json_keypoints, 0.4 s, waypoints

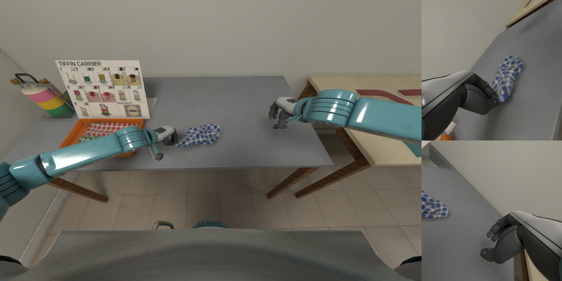R 487 -238 222, 14 0 -99, 99 6 14, 29, tips 15 25 124, 21 69 125, 4 69 125. L 486 173 79, 12 -7 -99, -89 43 -14, 0, tips 16 -47 122, 22 -58 127, 5 -50 124. Base. Head 0 55. Camera 127 0 612, 57 0 -82, 0 -100 0
{"right": {"points": [470.5, -238.1, 341.1, 463.1, -239.1, 218.8, 511.2, -236.1, 225.6], "thumb": [14.8, 25.0, 124.4], "index": [21.0, 68.6, 125.4], "middle": [4.0, 68.6, 125.0]}, "left": {"points": [471.6, 181.0, 197.8, 476.9, 177.4, 77.6, 494.7, 168.7, 80.3], "thumb": [16.5, -46.7, 121.8], "index": [21.9, -57.8, 126.5], "middle": [5.0, -50.0, 123.5]}, "base": [0.0, 0.0, 0.000], "head": [0.001, 0.961]}

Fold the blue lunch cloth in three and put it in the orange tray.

{"right": {"points": [470.3, -237.6, 340.8, 462.8, -238.7, 218.5, 511.1, -235.6, 225.3], "thumb": [14.8, 25.4, 124.4], "index": [20.6, 68.0, 125.4], "middle": [4.1, 68.7, 124.9]}, "left": {"points": [459.4, 197.3, 176.8, 462.1, 196.1, 56.4, 480.4, 188.3, 58.5], "thumb": [19.3, -68.8, 110.1], "index": [18.9, -34.0, 115.2], "middle": [4.9, -44.4, 120.5]}, "base": [-0.1, 0.3, 0.000], "head": [0.001, 0.960]}
